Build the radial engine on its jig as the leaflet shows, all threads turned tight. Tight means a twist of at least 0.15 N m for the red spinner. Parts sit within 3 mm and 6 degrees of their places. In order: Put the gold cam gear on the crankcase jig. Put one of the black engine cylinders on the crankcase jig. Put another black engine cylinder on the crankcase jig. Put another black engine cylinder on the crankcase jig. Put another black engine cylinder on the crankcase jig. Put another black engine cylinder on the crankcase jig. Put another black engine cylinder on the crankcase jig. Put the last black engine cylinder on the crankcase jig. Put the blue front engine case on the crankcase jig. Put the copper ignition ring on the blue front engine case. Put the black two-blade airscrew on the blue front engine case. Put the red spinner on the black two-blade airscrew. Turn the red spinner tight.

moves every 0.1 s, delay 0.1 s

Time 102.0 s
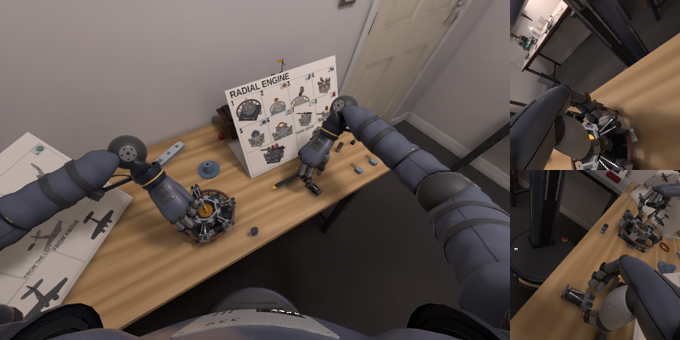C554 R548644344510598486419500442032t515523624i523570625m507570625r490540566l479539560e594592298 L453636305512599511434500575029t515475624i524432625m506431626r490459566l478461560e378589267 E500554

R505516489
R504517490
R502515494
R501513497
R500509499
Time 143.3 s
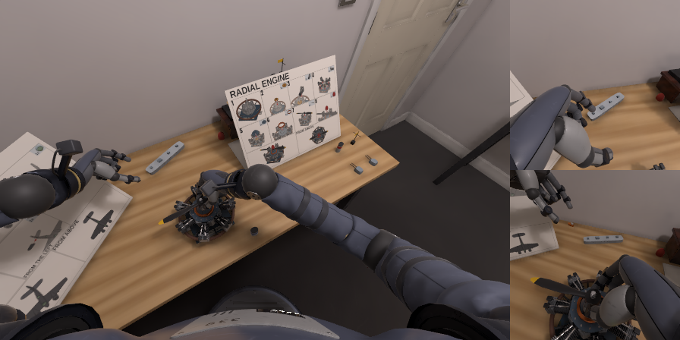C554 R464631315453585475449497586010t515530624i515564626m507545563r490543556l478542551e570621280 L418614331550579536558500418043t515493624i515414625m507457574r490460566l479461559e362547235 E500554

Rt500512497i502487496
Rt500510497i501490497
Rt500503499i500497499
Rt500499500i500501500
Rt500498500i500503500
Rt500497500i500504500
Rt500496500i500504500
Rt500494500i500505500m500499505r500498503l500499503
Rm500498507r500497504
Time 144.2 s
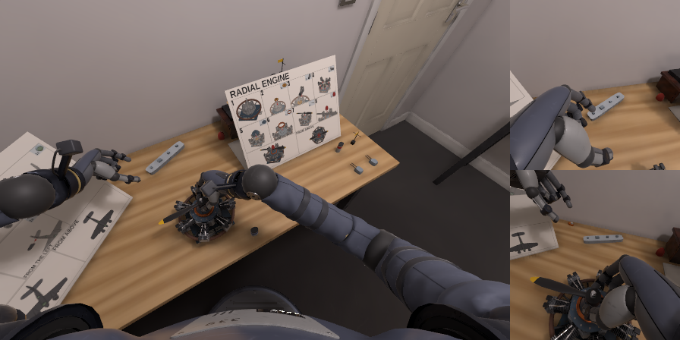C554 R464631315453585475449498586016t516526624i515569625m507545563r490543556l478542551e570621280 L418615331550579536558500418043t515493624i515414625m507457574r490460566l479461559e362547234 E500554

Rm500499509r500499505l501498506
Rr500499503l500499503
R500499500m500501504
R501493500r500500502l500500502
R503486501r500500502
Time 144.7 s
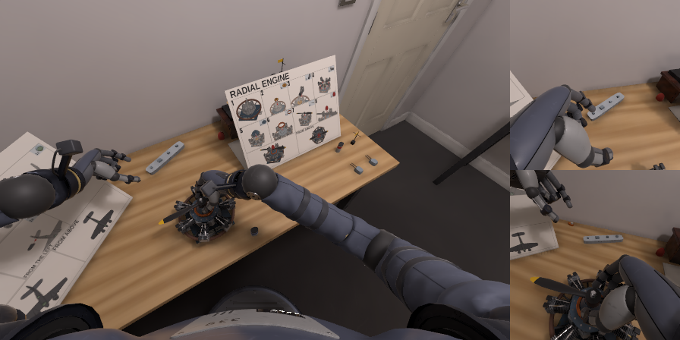C554 R464631315453585475449498586021t515522624i515572625m507543573r490540561l478539556e570621280 L418615331550579536558500418043t515493624i515414625m507457574r490460566l479461559e362547234 E500554

R505482503m500500501r500500502
R506482504r500500502l501500502
R504488502500499500500r500500502
Rr500500502
Rl500500501
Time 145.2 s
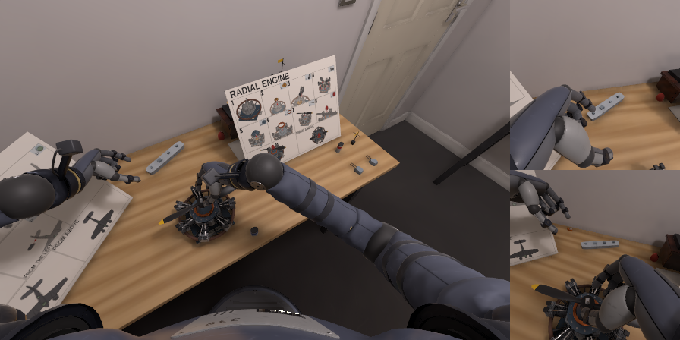C554 R466623316453585475449497586021t515522624i515572625m507543574r490540565l479539559e571619283 L418615331550579536558500418043t515493624i515414625m507457574r490460566l479461559e362547234 E500554

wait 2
Lt500502500i501497500m499500504
Lt500508501i504490501m498495523
Lt500514500i505487501m498472544
Lt500516499i506488500m501448544
Lt500512498i504492499m503447528
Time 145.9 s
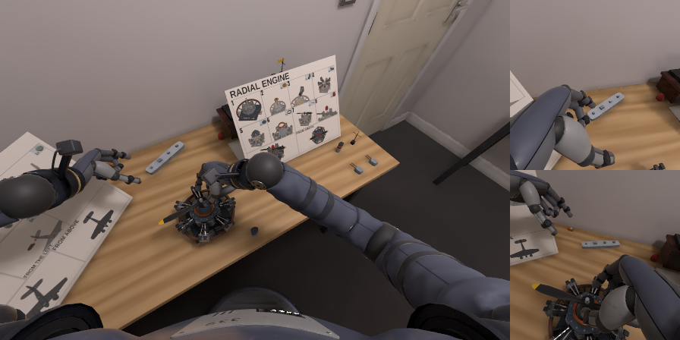C554 R466623316453585475449497586021t515522624i515572625m507543574r490540566l479539560e571619283 L418615331550579536558500418066t515504625i520401626m506445609r490460566l479461559e362547234 E500554

Lm500465507
Li502496499m500481500
hold
Lm500495500
R501499500 L501500501t500493501i500505501m500503500
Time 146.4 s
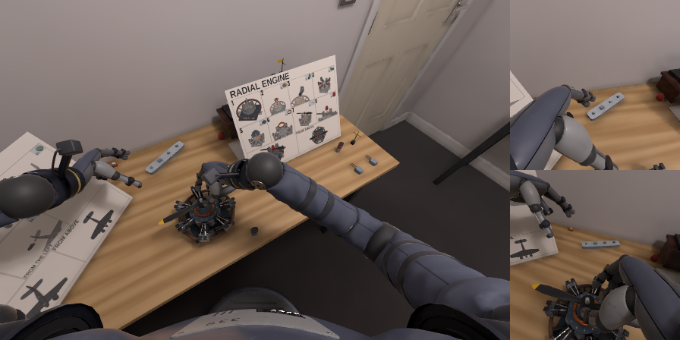C554 R466623316453585475449497586021t515522624i515572625m507543574r490540566l479539560e571619283 L418615331550579536558500418096t515512623i524394624m506394625r490460566l479461559e362547234 E500554

R512498505500504500500 L507502510499501501500t500484501i500514501m500512500
R527496512500508501500 L515505522499503501500t500484501i500514501m500512500
R541494518500511501500e531496492 L523507534499505502500t500487500i500512500m500512500
R550493522499513501500e537494490 L529509543499505503500t500487500i500511500m500512500e509547544
R554492524499514501500e537493487 L532510547499506503500t500485500i500511500m500512500
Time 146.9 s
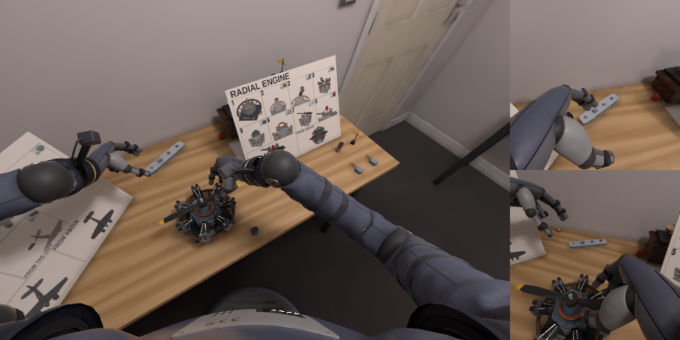C554 R482621324449584482463497593021t515522624i515572625m507543574r490540566l479539560e583617280 L427618344550581531553500415067t515493624i523412626m506410625r490460566l479461559e364564248 E500554

R554492524500515502500e536493485 L533511548499506503500t500492500i500511500m500512500
R554492522500515502500 L532513546499506502500t500496500i500510500m500512500
R554493519500515501500 L531514545499506502500t500498500i500505500m500505500
R554494516499515501500 L530517545499505503500i500504500m500505500
R554495513499515501500 L530519545500505503500t500497500e534518543
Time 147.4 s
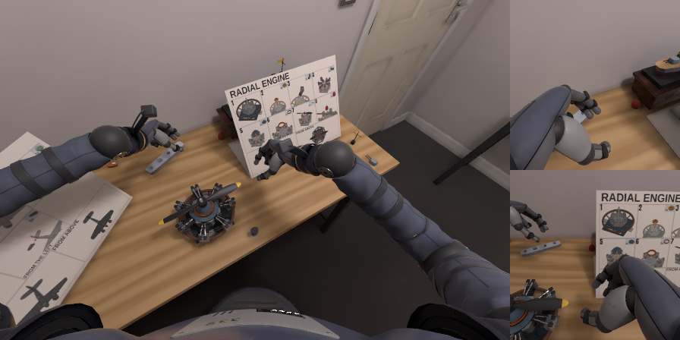C554 R509617335443582496488497599021t515522624i515572625m507543574r490540566l479539560e602613270 L442624367550583523543500410044t515483624i523425626m506424625r490460566l479461559e378581275 E500554

R554495509500515501500 L530520545500505502500t500499500i500502500m500502500
R553496505500515501500 L529521545500505502500i501500500
R552497501500515501500 L529523543499505503500t500499500
R551498498500515501500 L527523541499505503500i500499500
R550499494499514501500 L520523532500504502500
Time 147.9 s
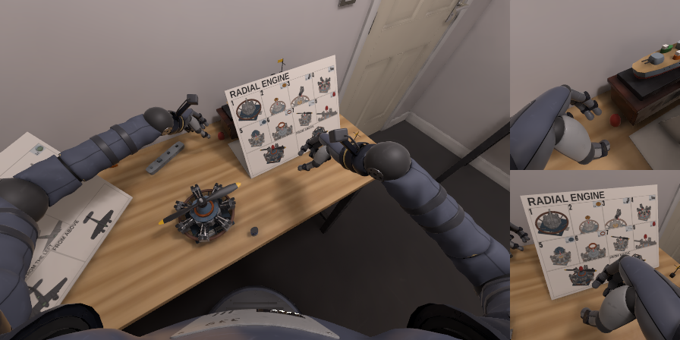C554 R538614339442581512517497599021t515522624i515572625m507543574r490540566l479539560e618605254 L459636392548586516532499405040t515481624i524426626m506426625r490460566l479461559e400587296 E500554

R549500492499513502500 L512522520501502501500
R547500489500513501500 L505515510
R546500488500514501500
R546500488500514501500 L498501500
R546501489500513501500
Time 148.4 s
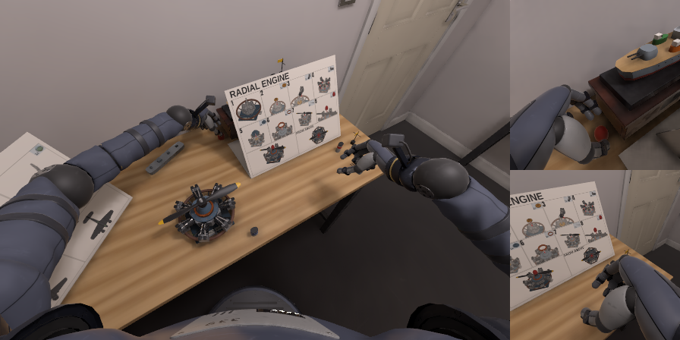C554 R565614335445579526542499591021t515522624i515572625m507543574r490540566l479539560e629593233 L464643400547587514529500404040t515481624i524426626m506426625r490460566l479461559e408589300 E500554

R542501490499512501500 L499501500500500500500
R535501492499510500500
R522501495500506500500
R508501498500503500500
hold
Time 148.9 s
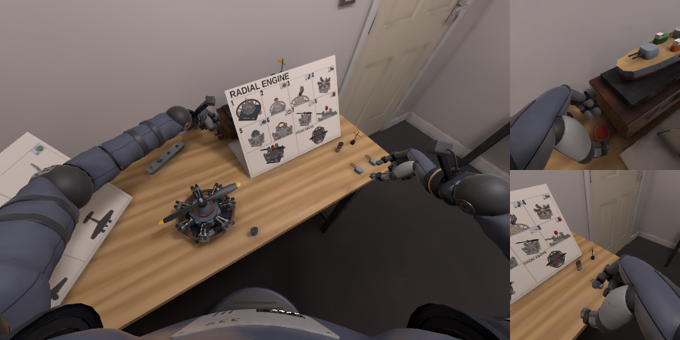C554 R583614331449579535557500582021t515522624i515572625m507543574r490540566l479539560e628591222 L464644400547587515529500404040t515481624i524426626m506426625r490460566l479461559e408589300 E500554

L500500500
L500501500
L502509502
L504520504e512504504
L504523503
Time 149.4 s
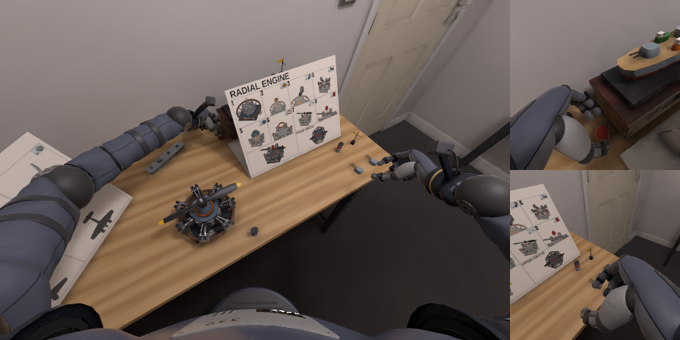C554 R583615331449579535557500582021t515522624i515572625m507543574r490540566l479539560e628592222 L465646400548587514529500404040t515481624i524426626m506426625r490460566l479461559e411590301 E500554

L501519502
L500512500
hold
hold
Lt500498500i500503500m500502500
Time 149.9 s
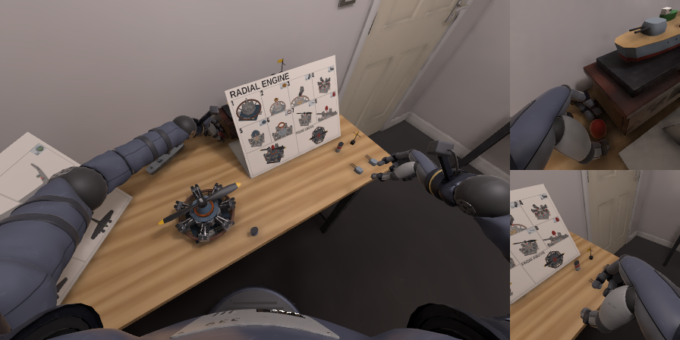C554 R583615331449579535557500582021t515522624i515572625m507543574r490540566l479539560e628592222 L465653401548587515529500404040t515481624i524426626m506426625r490460566l479461559e413592301 E500554

Lt500489500i500512500m500511500
Lt500488500i500513500m500511500
R500500500 Lt500489500i500506500m500511500
Lt500501500i500502500m500502500
Lt500497499i499503499m500501499
Lt501492497i499506498m499503498r500500498l500499498
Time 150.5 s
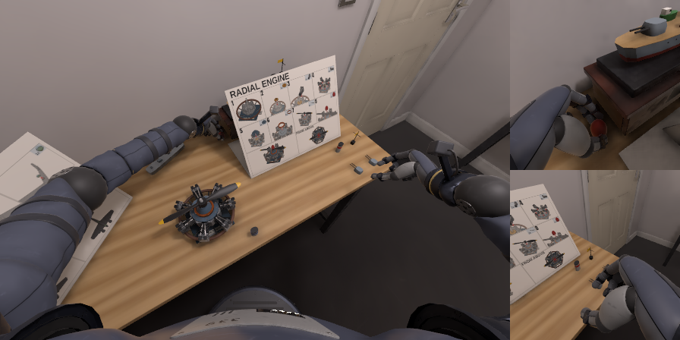C554 R583615331449579535557500582021t515522624i515572625m507543574r490540566l479539560e628592222 L465653401547587515529500404024t515473625i524436626m507435626r490460566l479461559e413592301 E500554

Lt501489497m499504498r500500497l501499497
Li499506499m500505499
L500497500r500500497l501499498
L500493500i499507498r500500497l500500498
L500485501t500494499i500505498m500503499l500500498
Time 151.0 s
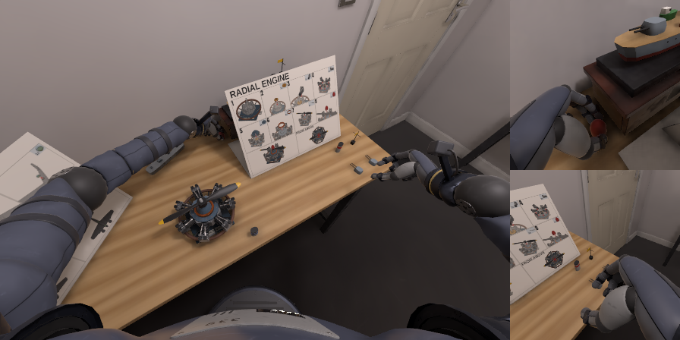C554 R583615331449579535557500582021t515522624i515572625m507543574r490540566l479539560e628592222 L465653401547587514529500404021t515472624i524437626m507435625r490460562l479460556e413592301 E500554

L500479500r500500497l500500498
L500484500l500499498
L500493500t501492498i499504499r500499498
hold
hold
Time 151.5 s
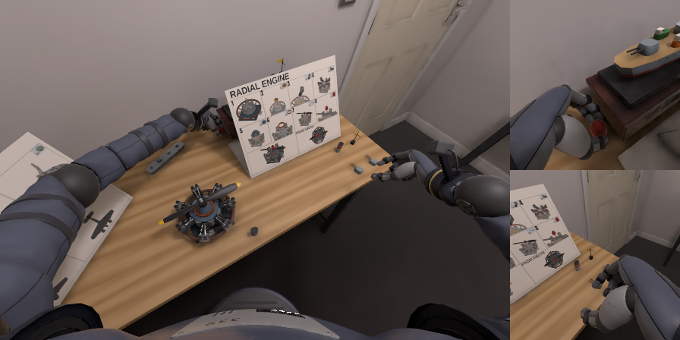C554 R583615331449579535557500582021t515522624i515572625m507543574r490540566l479539560e628592222 L465646401547587515529500404021t515472624i524437625m507436625r490460559l479459553e411590301 E500554

L492496493r499499499l500500499
L484491486
L480488482500499500500
L483487478
L492483473499497501500e474493485
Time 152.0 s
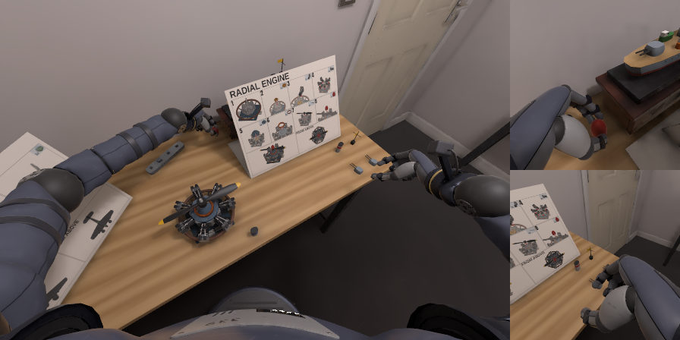C554 R583615331449579535557500582021t515522624i515572625m507543574r490540566l479539560e628592222 L459642395547587515530500405021t515472624i524437626m507435625r490459558l478459552e400589295 E500554

L501478470499495501500t501491498i499505499r500499499l500499500
L507475467500494500500t501490498m499504499l500499499
L511475466500494500500i499506498
L513475466499494500500m500504498r500499499
L513475466499493500500
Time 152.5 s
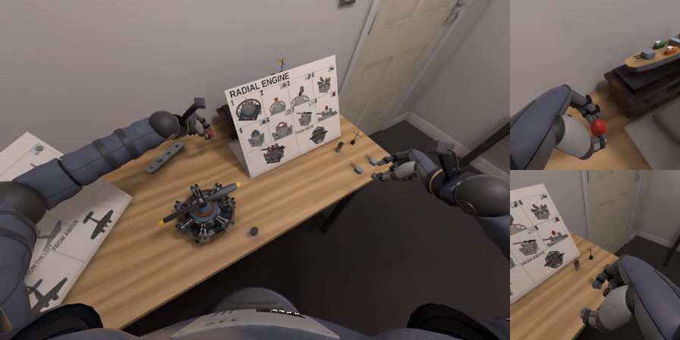C554 R583615331449579535557500582021t515522624i515572625m507543574r490540566l479539560e628592222 L461629378545587520540501408021t515472624i524437626m506435625r490458557l478458551e391587288 E500554

L513475466499493500500e494495497
L513475465499494500500
L513475465499494501500
L513476467499493501500
L512479472500494500500
